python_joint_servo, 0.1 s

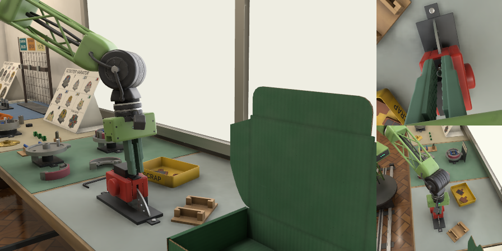R joints 4 46 73 -6 54 -138, 1037 -98 92, 10 -10 -99, -68 -73 0, 9. Torso joints 538. Base. Camera 1286 -922 395, -15 97 -21, 99 15 -2
arm.servo_j([0.078, 0.811, 1.280, -0.111, 0.942, -2.413])
arm.gripper.move(0.009)
torso.move(0.538)
base.move(0.000, 0.000, 0.000)

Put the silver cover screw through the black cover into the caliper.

arm.servo_j([0.078, 0.812, 1.282, -0.111, 0.938, -2.412])
arm.gripper.move(0.000)
